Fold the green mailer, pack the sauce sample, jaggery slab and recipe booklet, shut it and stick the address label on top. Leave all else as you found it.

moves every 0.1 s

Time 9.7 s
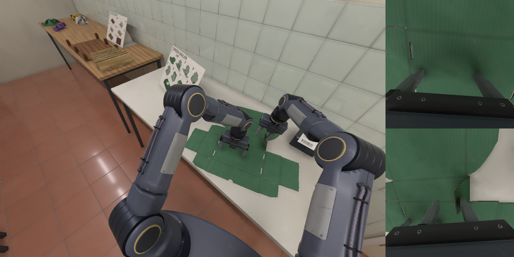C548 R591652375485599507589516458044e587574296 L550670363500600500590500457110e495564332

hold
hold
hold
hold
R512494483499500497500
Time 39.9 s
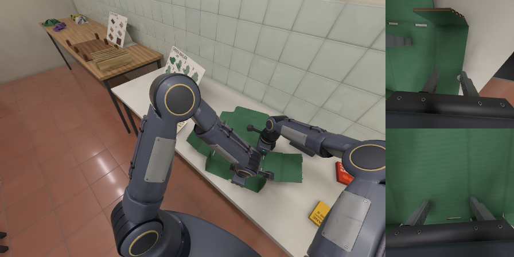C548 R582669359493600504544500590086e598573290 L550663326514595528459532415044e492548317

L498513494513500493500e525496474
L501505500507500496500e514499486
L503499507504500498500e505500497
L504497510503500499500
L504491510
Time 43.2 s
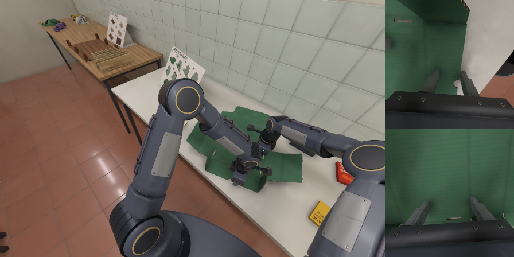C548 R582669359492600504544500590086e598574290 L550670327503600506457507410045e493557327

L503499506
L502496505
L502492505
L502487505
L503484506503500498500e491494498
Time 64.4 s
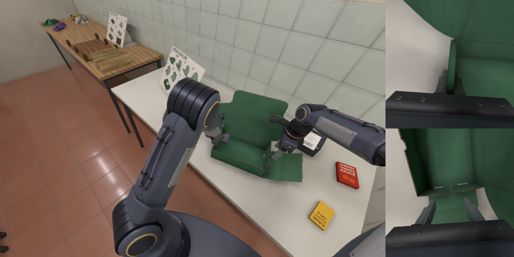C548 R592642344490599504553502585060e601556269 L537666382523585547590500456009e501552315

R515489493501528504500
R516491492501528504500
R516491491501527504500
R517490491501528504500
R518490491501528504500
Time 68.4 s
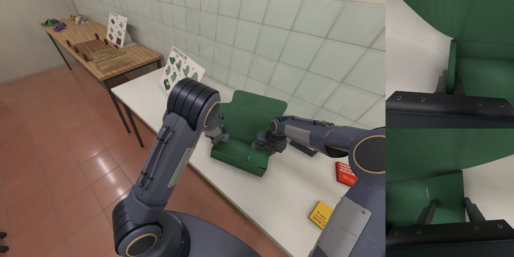C548 R584656354507598520590503456061e578551280 L536666382522585547590500456009e500552315

R496523501499500498500
R496525501500500499500
R497526500
R498524500
R498518500
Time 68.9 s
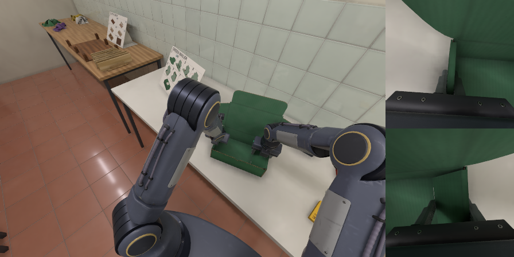C548 R584666354510598519590500456061e577556286 L536666382523585548590500456010e501552315

hold
R498502500500500500497
R498501500500500500508
R498501500
hold
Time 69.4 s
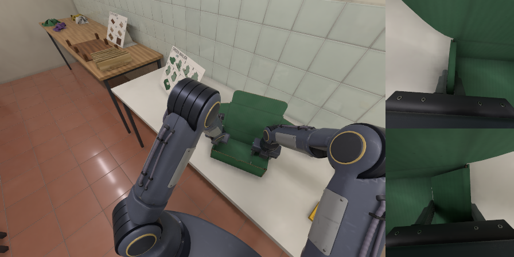C548 R584667354509598519590500456061e577556287 L536666382523585548590500456009e501552315

hold
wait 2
R502501499500500500490
R506501497
R510501496
R512500496500500500490
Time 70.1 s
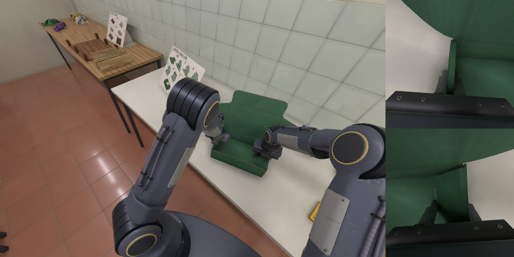C548 R585668353509598519590500456051e578556286 L536666382523585547590500456009e500552315

R513500496500500500460
R514500495500501500490
R510500497500501499490
R504500500500501498490
R500499501500500499491
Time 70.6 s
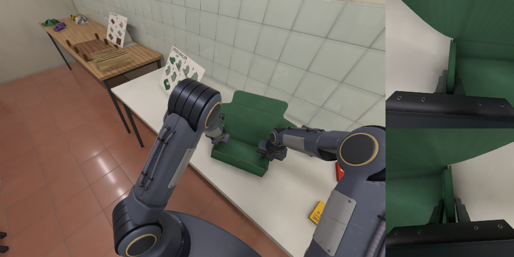C548 R590668352509598519590500456023e581556285 L537666382523585548590500457010e501552315

R501499499500500500477
L500499499500500500500
hold
hold
L501500499
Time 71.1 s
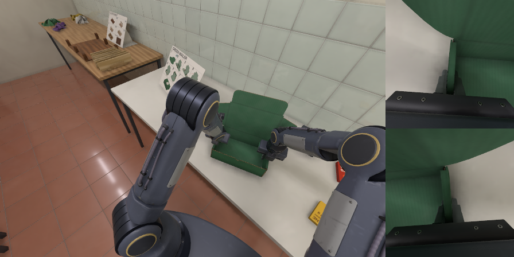C548 R590668351509598519590500456009e581556284 L536666381522585547590500457010e500552315

hold
R498500500500500500509
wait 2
R499498501506500497500
R500497503513501493500
R501497505518501491500
R500496505517501492500
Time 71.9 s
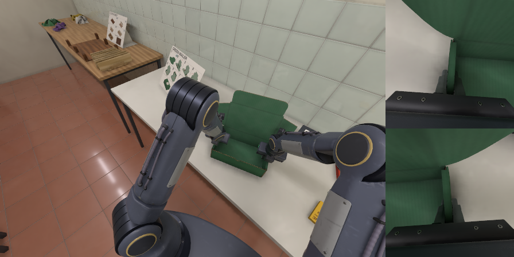C548 R591668353516594531590500456009e575553283 L536666381523585547590500456009e500552315

R500498505514500493500
R500499504512500494500
R499502503509500495500
R499505502508500496500
hold
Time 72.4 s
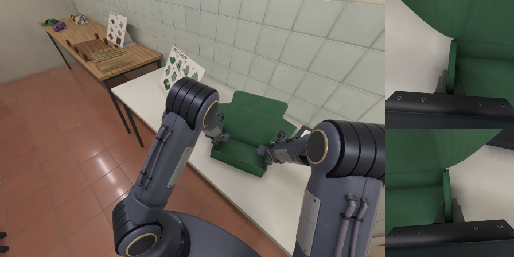C548 R591667355523586546590500455010e562552286 L536666381522585547590500456010e500552315

hold
hold
R498505499503500498540 L502498500501500499540
R498503499503500498540 L501496500501500499540
R498502499503500498540 L501495499501499499540
R498501499503500498540 L501495499501499499540
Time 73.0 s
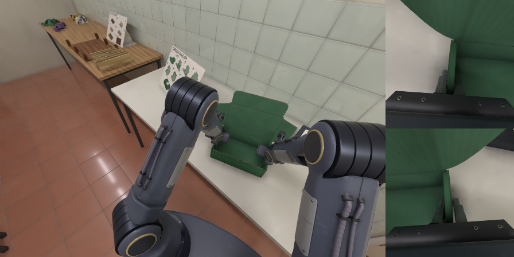C548 R591666354523585547590500456024e561552285 L536666381523585547590500456010e500551315

R498501498503500498540 L501495498501500499540
R497499496502500499540 L500493497501500500540
R495489491501500499540 L498483491500500500540
R493477485501501499540 L493474485499499500540
R490467480497501501540 L490469480497500501540
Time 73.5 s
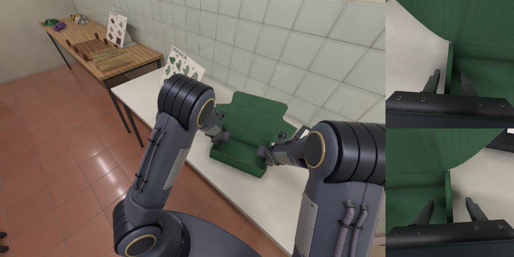C548 R589662351524584548590500456075e558548281 L535659378523585547590500456048e496547310

R489464477493500503530 L489469477494500503540
R490465478491500504500 L490470477492501504540
R493466478490500505500 L487472481492501504540
R507468479491501507500 L476479497493504505528
R526472481493501508500 L464487516494507505500
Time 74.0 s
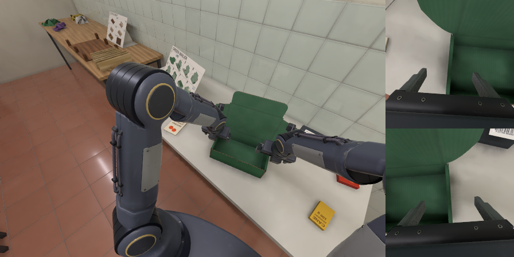C548 R586644340517592536589501455105e571538261 L528645370518591537589501454105e477539307

R541483486494502507500 L457494530494507505500
R549492490495502505500 L454497534494504505500
R553500493496501503500 L454500535493502505500
R553502494496501502500 L454502534492502505500
R551504494496501501500 L455504534492502505500
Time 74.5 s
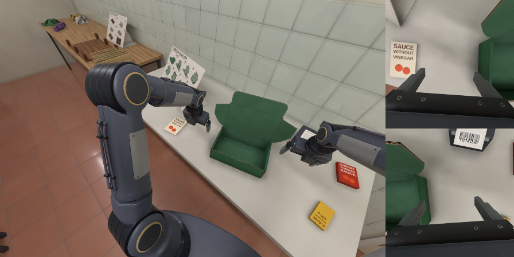C548 R611640335510596527588504453105e585541257 L505644387512596524585502447105e463543317

R552505494497501501500 L454506535491501505500
R552506494497501501500 L454509534491500505500
R552506495 L455510534491500505500
R551507495497501500500 L456512533490500505500
R554508495497501500500 L457514531490500505500
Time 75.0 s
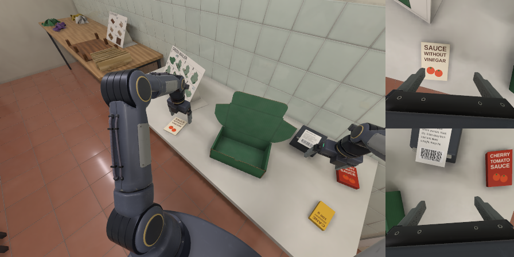C548 R637643333509597522587503451105e597549261 L482648405504600507584500446105e460556332

R553508496497501500500 L472510520493500504500
R552508495498501500500 L489503507
R550507494498501500500
R550508494498501499500
R552509495498501499500
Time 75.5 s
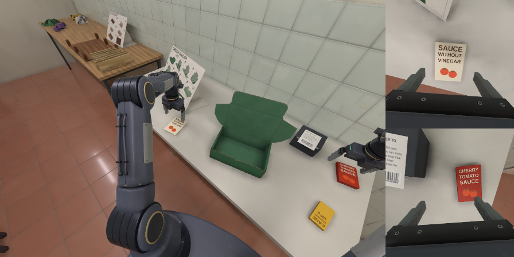C548 R664648330508598517586501450105e609562267 L475651410501600501584500446105e460562338

R548509496498500499500
R531505496
R513501498
hold
L499500499
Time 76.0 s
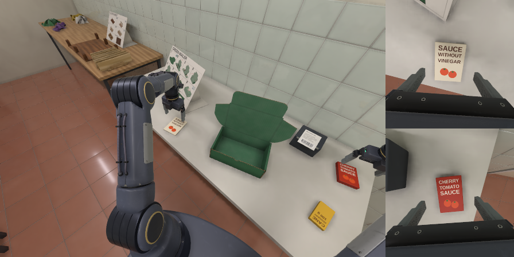C548 R678650329509598515586500450105e615573270 L475651410501600501584500446105e460562338

R499501500
R500511501
R501522502
R502529503
R503528502500499500500
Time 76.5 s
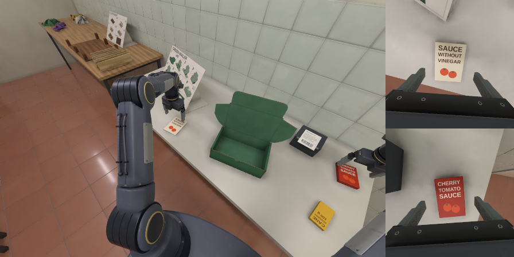C548 R679658330509598515586500450105e617577272 L475651410501600501584500446105e460562338

R502525501
R500522500
R499517500
R499512499
hold
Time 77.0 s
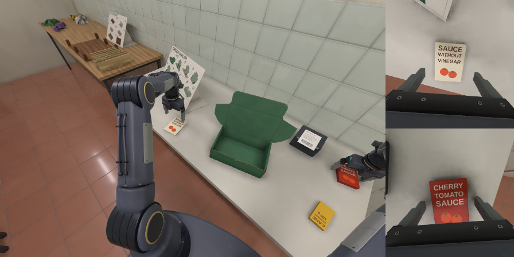C548 R679669330509598515587500450105e619582273 L475651410501600501584500446105e460562338

hold
R499499499
hold
R500499499500500500460
R500499499500500500460
R499499499500500500460
hold
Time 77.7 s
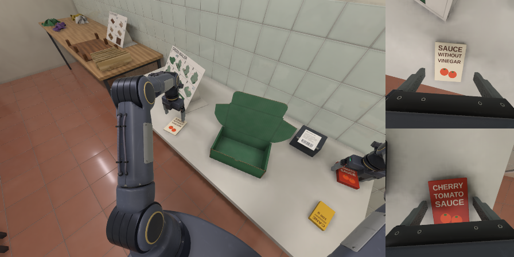C548 R679669330509598515587500450091e619583273 L475651410501600501584500446105e460562338

R499499500500500500460
R500499499500500500460
R500498499500500500490
R500493499500500500490
R499485499500500500490
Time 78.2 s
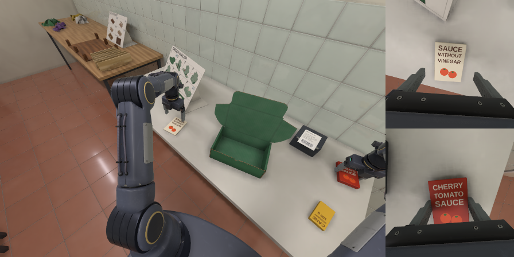C548 R679668330509599515587500450074e619582273 L475651410501600501584500446105e460562338

R499473500
R497463499
R485459498500499501500
R471461496500497502500
R460468494
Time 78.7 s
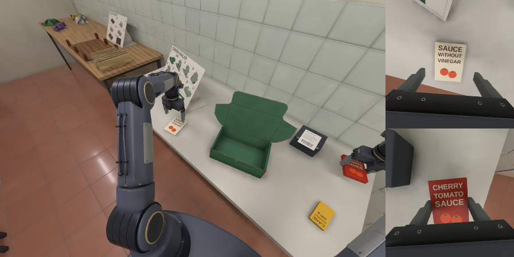C548 R672650330507599515588501453074e614571270 L475651410501600501584500446105e460562338

R453473492500498501500
R448480492
R448484494499499501500
R447488497499499501500
R447490499500499501500
